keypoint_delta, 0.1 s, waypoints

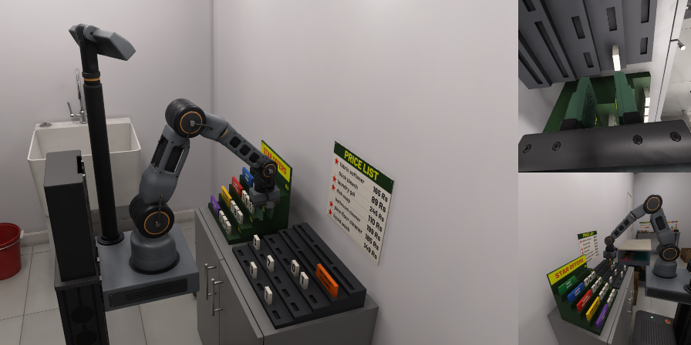R 52 789 1353, 5 100 3, -93 6 -36, 25. Base. Camera 978, 2 42 91, 100 -4 0

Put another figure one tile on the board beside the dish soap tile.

R503518424502501500502501500 B500500500
